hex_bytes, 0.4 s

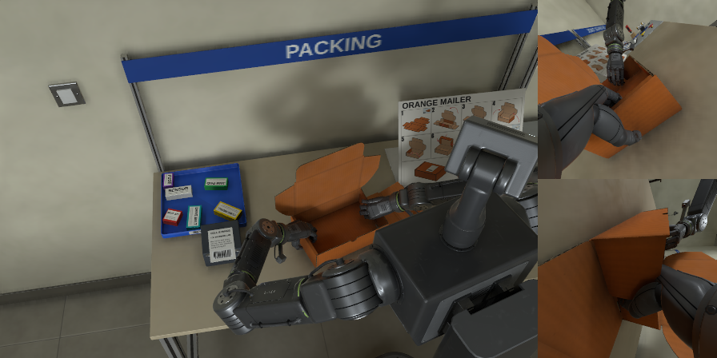R 260 1309 960, -27 76 59, -91 1 -41, 0, tips 13 37 102, 17 47 104, 4 47 104, -10 46 102, -24 45 91. L 52 1290 832, 25 96 13, -85 28 -45, 31, tips 12 -17 105, 18 -61 105, 4 -61 105, -10 -62 102, -23 -76 91. Base. Camera 1327, -4 76 65, 100 5 0

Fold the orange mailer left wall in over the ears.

800800800800800800FFF8008008008008008008008008008008008008008008007F478A64E7567F77C79057FF81B8008007E98008007E97FF7F37E78008028237FA800800800
